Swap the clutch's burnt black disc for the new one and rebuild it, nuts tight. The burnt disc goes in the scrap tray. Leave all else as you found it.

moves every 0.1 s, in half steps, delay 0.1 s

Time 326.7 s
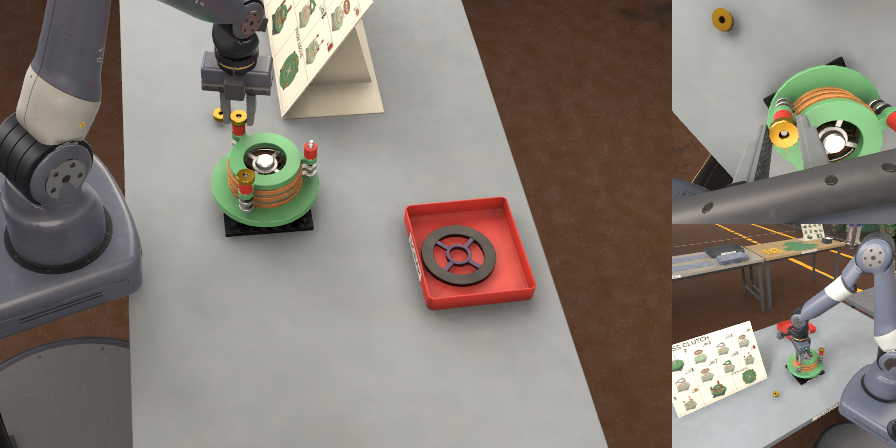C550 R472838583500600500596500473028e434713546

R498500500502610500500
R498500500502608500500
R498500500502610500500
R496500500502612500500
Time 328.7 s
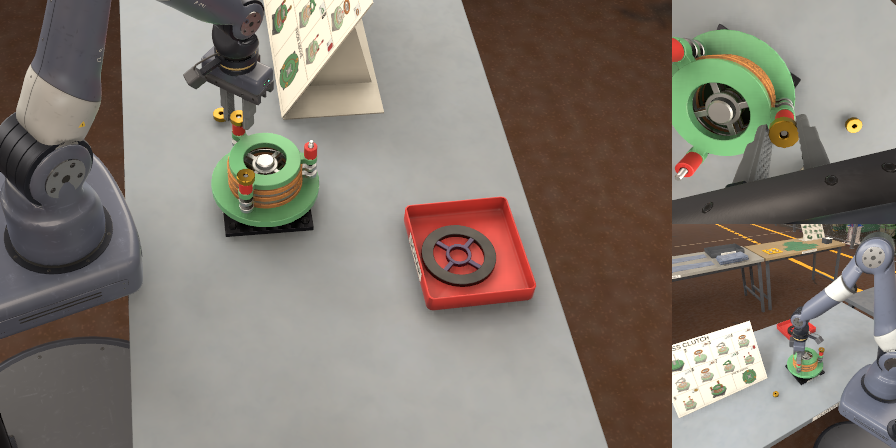C550 R472838582500600500415500552028e434713546

hold
hold
hold
R500500498500500500510
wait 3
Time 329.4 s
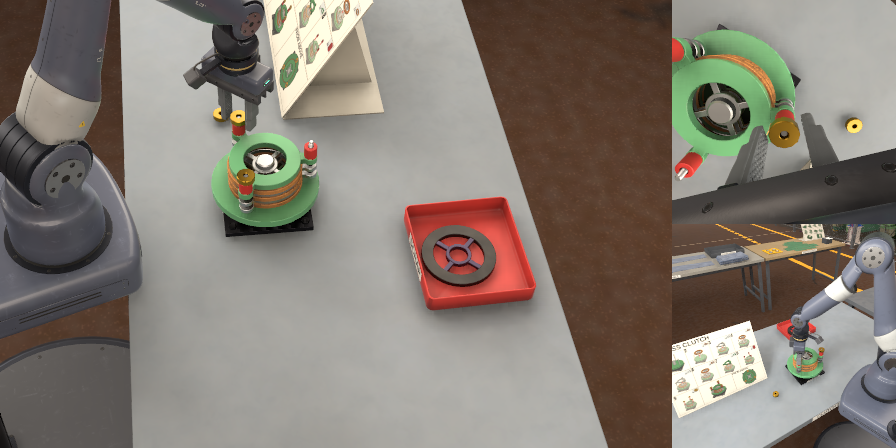C550 R472838582500600500414500552038e434713546

R498498500500490500500
R498498500500450500500
R500498500500410500500
R500498500500394500500
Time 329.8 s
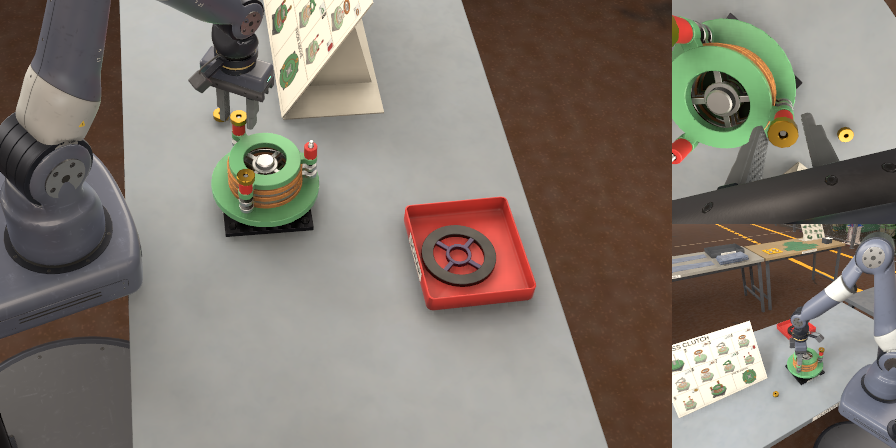C550 R472838583500600500402500518038e434713546

R500500500500392500500
R500500498500392500500
R500500498500392500500
R500498498500392500500
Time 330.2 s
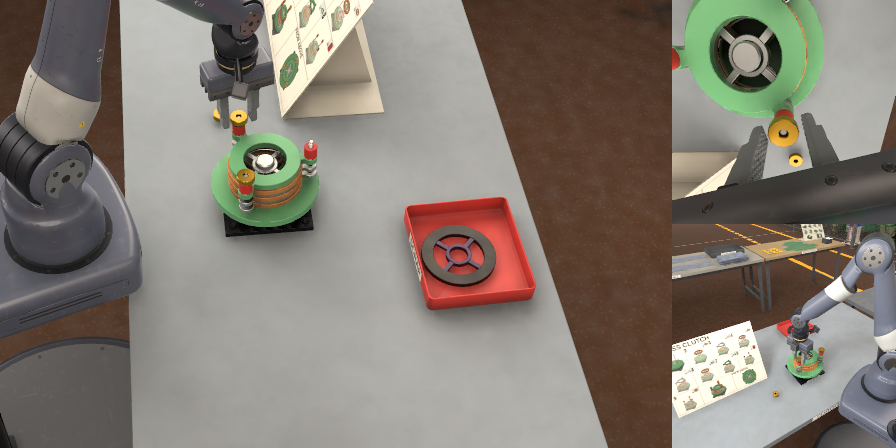C550 R472838583500600500419500441038e434713546

R498498498500390500500
R498500498498392500500
R500500498498390500500
R500500498500392500500
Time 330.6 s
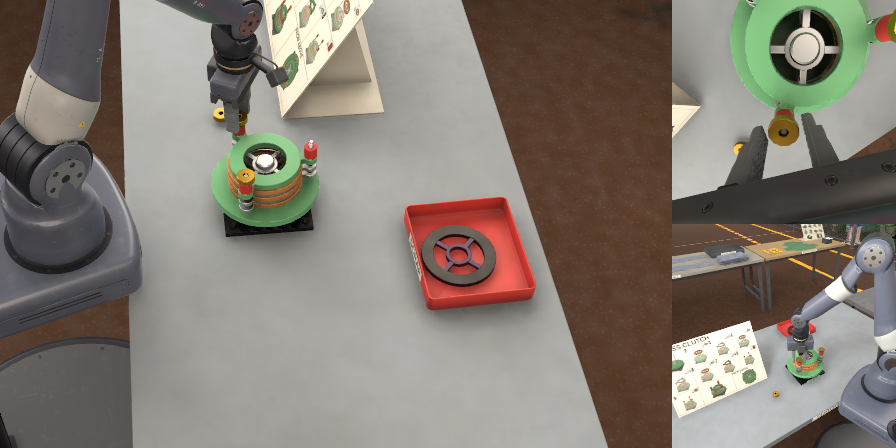C550 R472838583500600500490500401038e434713546

R500498498500394500500
R500498498500390500500
R500500500500392500500
R500500498498394500500
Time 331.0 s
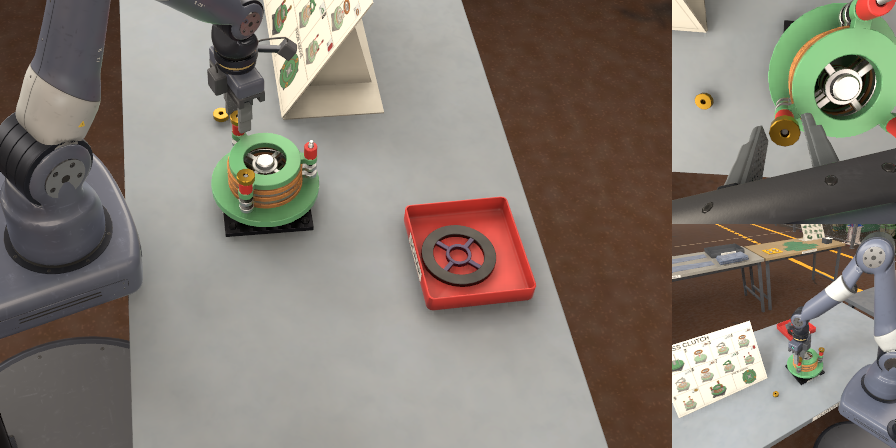C550 R472838583500600501566500425038e434713546

R500500498498394498500
R500498498500392500500
R500498498500390500500
R500500498500392500500
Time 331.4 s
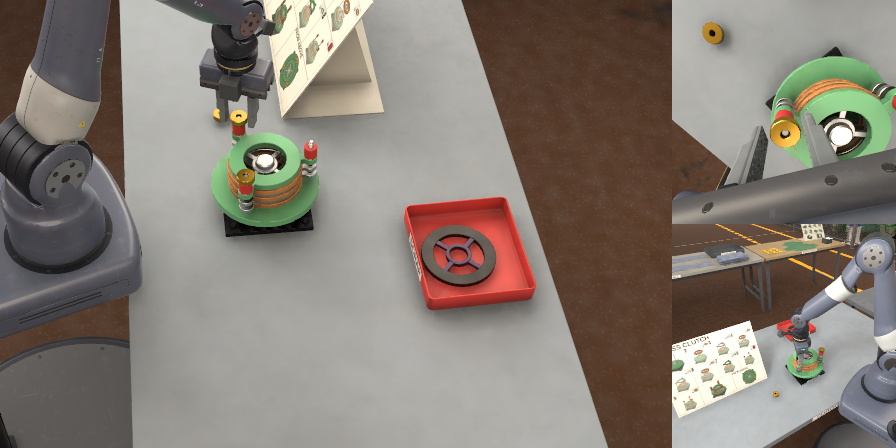C550 R472838583500600500600500496038e434713546

R500500500498392500500
R500498498498394498500
R500498498500392498500
R500500498500392500500
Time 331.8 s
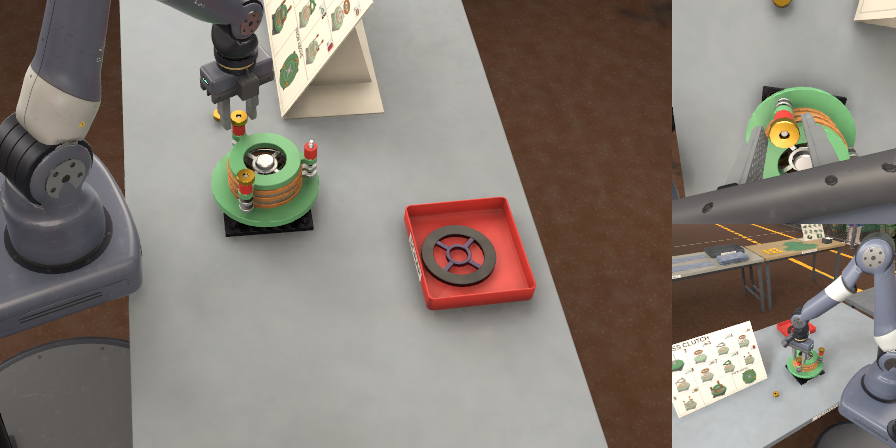C550 R472838583501600500571499571038e434713546

R500500498498392500500
R500500498498392500500
R498498500500394500500
R500498500500390500500
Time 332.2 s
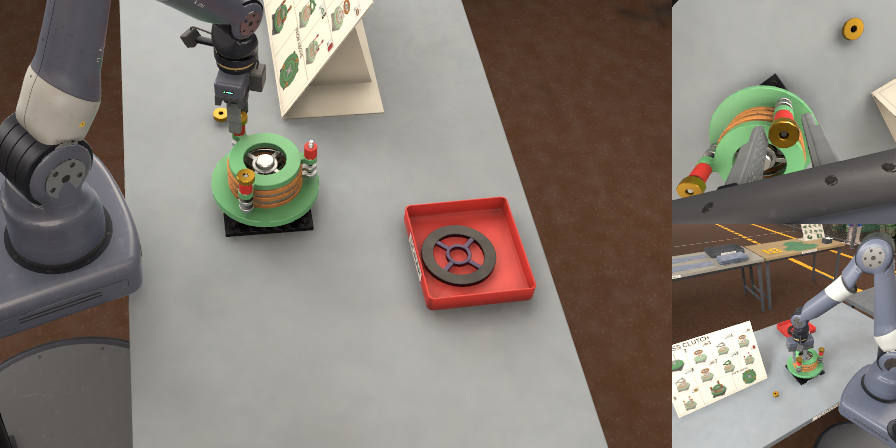C550 R472838583500600500496500600038e434713546

R500498498500404500500
R500500498500444500500
hold
R500500498500498500500
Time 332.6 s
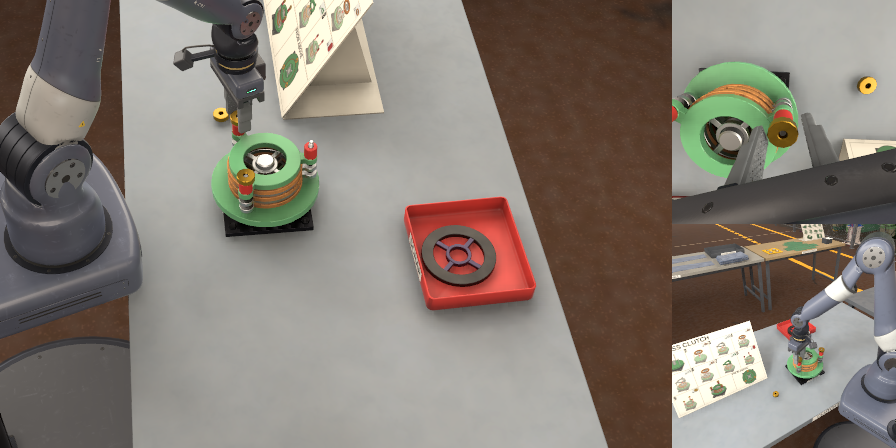C550 R472838583500600500452500588038e434713546

R500500498500500500462
hold
hold
R498498500
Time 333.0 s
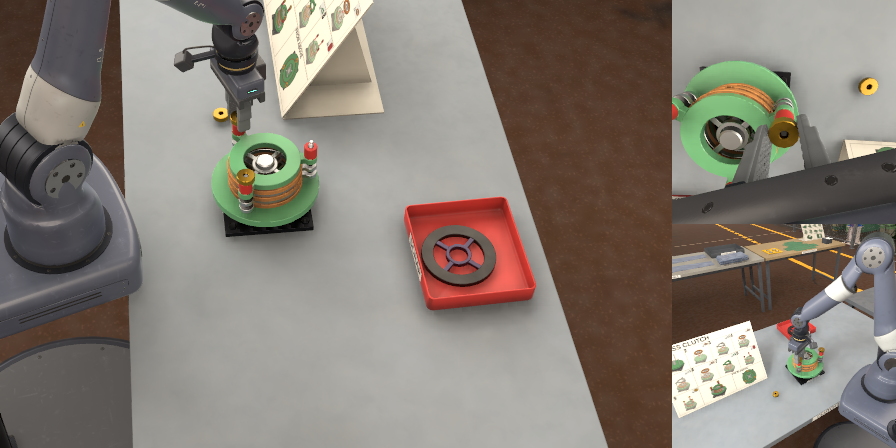C550 R472838582500600500452500588029e434713546

R498498500500510500500
R498498500500550500500
R498498500502590500500
R498498500502606500500
